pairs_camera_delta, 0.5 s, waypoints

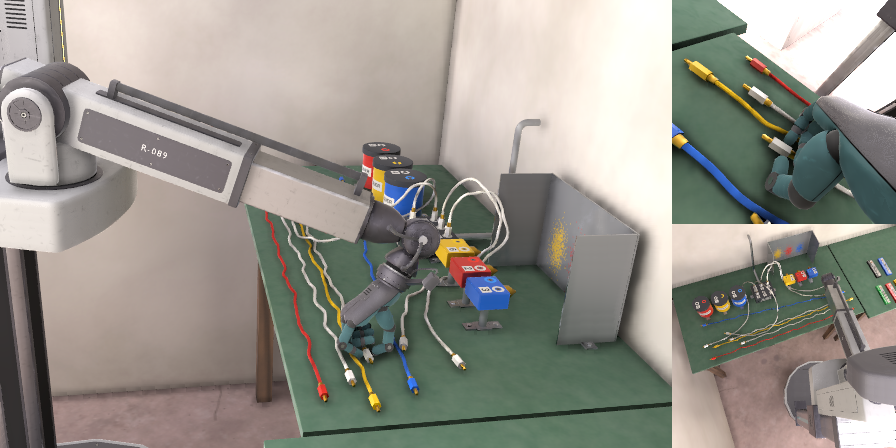R 55 236 1336, 6 97 24, -95 13 -27, 3, tips 18 32 104, 18 63 104, 6 37 87, -9 32 79, -18 33 71. Base. Camera 1518, 5 -92 -38

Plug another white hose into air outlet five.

position x=+0 y=+1 z=+1 rotation rx=-0.1 ry=-0.2 rz=-0.8 grip=-3 thumb thumb_x=+0 thumb_y=+5 thumb_z=+1 index index_x=+1 index_y=-6 index_z=-1 middle middle_x=+0 middle_y=+0 middle_z=+0 ring ring_x=+0 ring_y=-1 ring_z=-1 little little_x=+0 little_y=+0 little_z=+0 | base forward=+0 left=-1 turn_left=+0.0
